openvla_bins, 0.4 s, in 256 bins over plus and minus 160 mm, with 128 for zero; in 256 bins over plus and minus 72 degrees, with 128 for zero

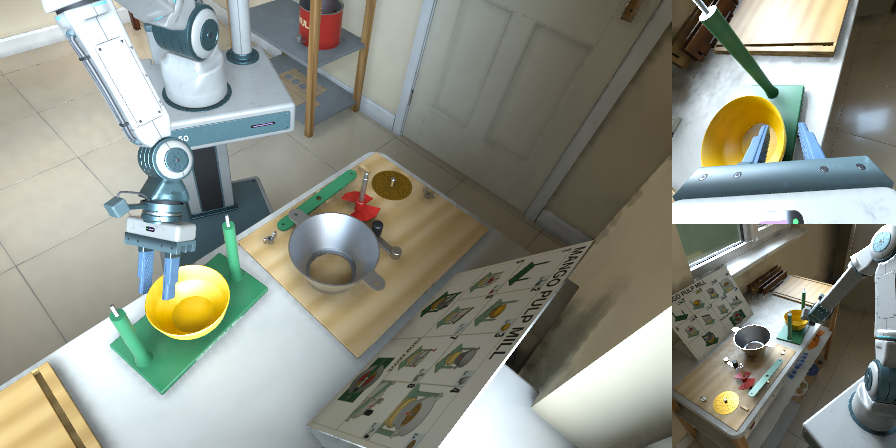R -307 112 739, -12 99 12, -93 -15 34, 40. Base. Camera 724, 9 -64 -76

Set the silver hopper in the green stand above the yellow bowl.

130 121 122 128 128 128 93 128 128 128
